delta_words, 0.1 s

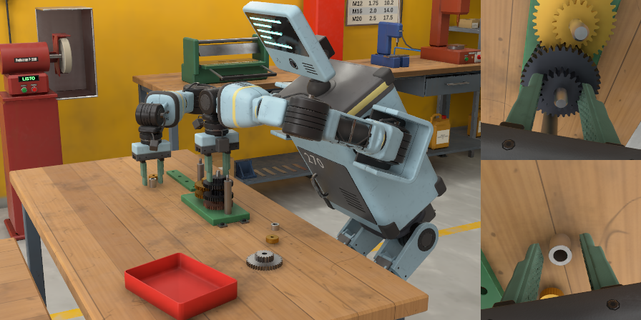R -275 622 1993, 0 100 -1, -90 -1 -44, 40. L -64 535 1753, 1 100 0, 90 0 44, 38. Base. Camera 643, 0 27 96, 100 0 0

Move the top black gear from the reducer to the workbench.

R up 1 tipaway 0 L up 33 tipaway 0 close 38
